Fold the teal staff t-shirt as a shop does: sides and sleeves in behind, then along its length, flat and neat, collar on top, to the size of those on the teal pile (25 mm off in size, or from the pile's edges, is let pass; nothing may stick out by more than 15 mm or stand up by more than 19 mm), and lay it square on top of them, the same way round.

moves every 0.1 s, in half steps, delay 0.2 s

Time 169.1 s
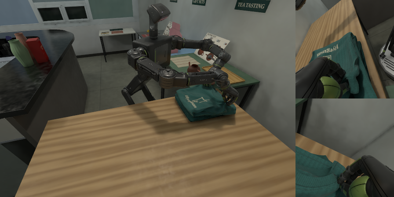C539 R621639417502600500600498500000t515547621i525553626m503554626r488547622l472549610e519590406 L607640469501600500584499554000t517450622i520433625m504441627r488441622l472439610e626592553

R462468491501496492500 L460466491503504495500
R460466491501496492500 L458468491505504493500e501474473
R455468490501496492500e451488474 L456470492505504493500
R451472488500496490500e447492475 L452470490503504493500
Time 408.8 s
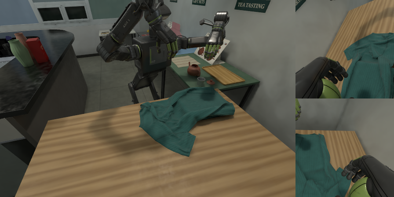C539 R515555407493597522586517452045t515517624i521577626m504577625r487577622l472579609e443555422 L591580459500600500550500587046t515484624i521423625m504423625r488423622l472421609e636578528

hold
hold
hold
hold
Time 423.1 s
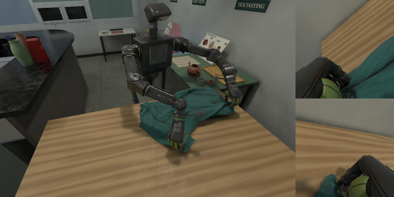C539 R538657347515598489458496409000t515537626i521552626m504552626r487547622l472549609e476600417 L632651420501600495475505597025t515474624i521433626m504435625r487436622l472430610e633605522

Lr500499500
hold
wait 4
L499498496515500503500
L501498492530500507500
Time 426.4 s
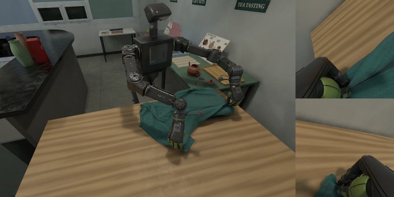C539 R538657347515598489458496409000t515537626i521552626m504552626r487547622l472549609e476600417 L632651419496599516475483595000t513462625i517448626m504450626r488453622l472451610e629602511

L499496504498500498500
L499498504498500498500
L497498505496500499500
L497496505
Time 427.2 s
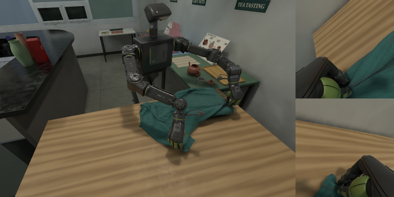C539 R538657347515598489458496409000t515537626i521552626m504552626r487547622l472549609e476600417 L632650420496599512475487596000t515462625i520448626m504450626r488453622l472451610e630602514

hold
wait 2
L500490500498500498500
L500484500493500497500
L500478498493500497500
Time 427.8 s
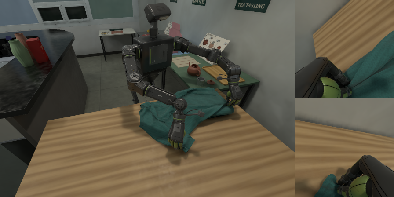C539 R538657347515598489458496409000t515537626i521552626m504552626r487547622l472549609e476600417 L632650420497599512475488596000t515462625i520448626m504450626r488453622l472451610e631602515

L500478498494500499500
L500478498494500499500
L500484500494500499500
L500490500
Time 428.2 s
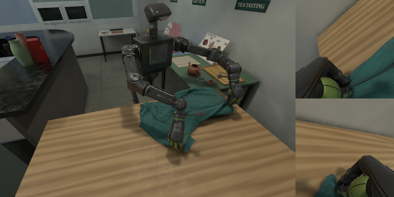C539 R538657347515598489458496409000t515537626i521552626m504552626r487547622l472549609e476600417 L632646419498600507475493597000t515462625i520448626m504450626r488453622l472451610e631601516

hold
hold
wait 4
R496484503500496498500e491488497
R495470505500492498500e482478493 L498498500
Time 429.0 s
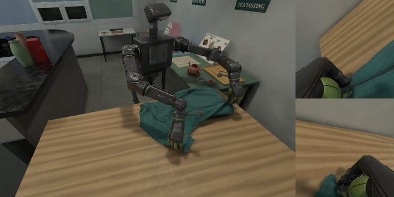C539 R538657347515598489458496409000t515537626i521552626m504552626r487547622l472549609e476600417 L632645419498600505475495597000t515462625i520448626m504450626r488453622l472451610e632601517

R494460509500488498500e472480493 L498500500
R492458512500486498500
R490454514500486498500 L498500500
R489452518500484498500 L498500500498500498500
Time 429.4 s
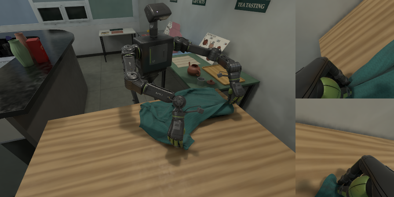C539 R537651348517598490464496407000t515538626i521552626m504552626r487547622l472549609e470596415 L632645419498600505475495597000t515462625i520448626m504450626r488453622l472451610e632601517

R487450521500482498500 L500500502
R486450525502482500500 L500500502
R485448531502480500500 L498500500
R484450535502478500500 L498502500
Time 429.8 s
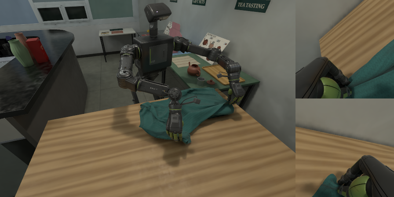C539 R535641352519598492476496403000t515538626i521552626m504552626r487547622l472549609e460591414 L633646419499600504475496597000t515462625i520448626m504450626r488453622l472451610e632602517

R483454540502478500500t501515495i499491497e456476502 L500502500498500498500
R481456544502478500500t501514496 L500502500
R480462546502476500500 L500500502498500500500
R482468548502474500500t501516494i499490496m500495497 L500500502
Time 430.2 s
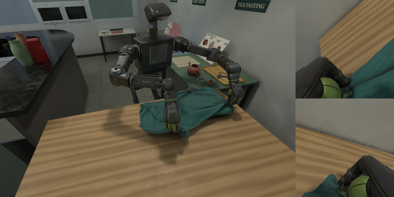C539 R532631360520598496492497400000t515538626i522552626m504552626r487547622l472549609e450587415 L633647418499600503475497597000t515462625i520448626m504450626r488453622l472451610e631602517

R483472550500472500500t500515495 L500502500
R481474552500472500500t500514496i499491497m501496498 L500502500498500498500
R481476554500472500500t500514495i498490496 L500502500
R481480554500472500500t500513496i498490497e456488516
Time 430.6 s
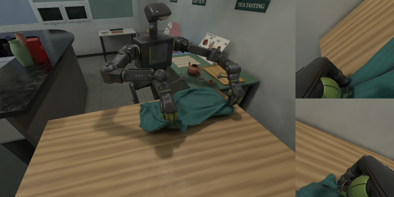C539 R528624371520598500512498401000t516538625i522552626m503551626r487547622l472549609e439585417 L633648418499600503475497597000t515462625i520448626m504450626r488453622l472451610e631603517

R481484554500472498500e456492516 L500500502498500500500
R483488552500474498500t500515495i498489496m500496498 L500500502
R484494548500474500500t500514495i498491497 L500502502498500498500
R485498543498474500500 L500502500498500498500
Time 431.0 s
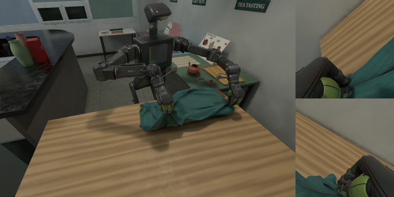C539 R524621383521598504533497406000t516538626i522551626m504551626r487547622l472549609e429584421 L633648418499600501475499597000t515462625i520448626m504450626r488453622l472451610e631603518

R487498539498476500500
R488500537498478500500 L498500500
R492502534498480500500
R491502528498484500500 L498500502
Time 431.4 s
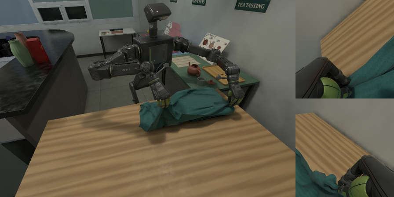C539 R521620392519598506550495413000t515538625i521551626m504550626r487547622l472549609e422585424 L633649418500600500475500597000t515462625i520448626m504450626r488453622l472451610e631604518

R495500517500490500500
hold
hold
hold
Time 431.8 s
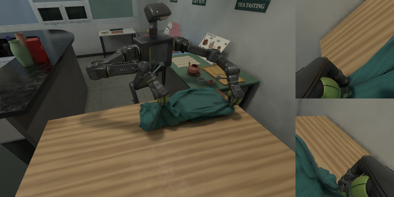C539 R519621397519598507559495419000t515538625i521551626m504550625r487547622l472549609e420585425 L633649418500600500475500597000t515462625i520448626m504450626r488453622l472451610e631604518

hold
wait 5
R494500513498492500500
R488504524498484500500
R483508531498480500500 L499496504
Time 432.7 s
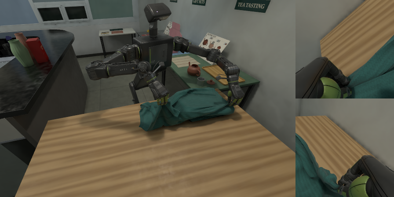C539 R519621397518598507559495420000t515538625i521551626m504550625r487547622l472549609e419585426 L633649418500600500475500597000t515462625i520448626m504450626r488453622l472451610e631604518

R482512538498480498500 L499496506
R483516542498478498500
R483520542498476498500 L499498504
R485524543498476498500 L499498504
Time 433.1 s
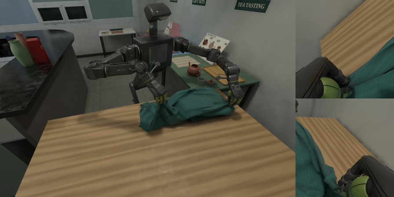C539 R516624404518598508570493429000t515538625i521551626m504550625r487547622l472549609e413587430 L633649419500600500475500597000t515462625i520448626m504450626r488453622l472451610e632604519

R485526543496478499500 L501498506
R487528543496480499500 L501498506
R491530540497482496500
R492534536497484496500 L499498504
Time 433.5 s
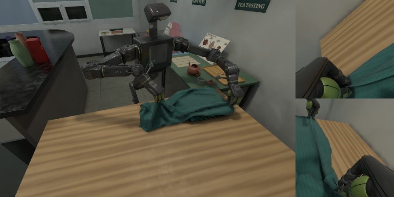C539 R513629413517598509582491443000t515538625i521551626m504550625r487547622l472549609e408588434 L633649419500600500475500597000t515462625i520448626m504450626r488453622l472451610e632604519

R494534534497486496500 L499498504
R495530527497490496500
R496524523498492498500e497498505 L501498504
R499514514
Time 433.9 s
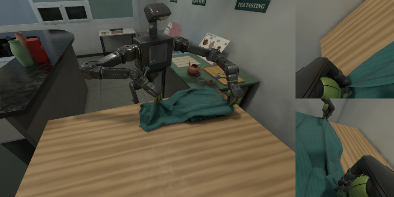C539 R511637421519598509587487453000t515538625i521551626m504550625r487547622l472549609e405590437 L633649420500600500475500597000t515462625i520448626m504450626r488453622l472451610e632604520

hold
R500498502500500500500
hold
hold
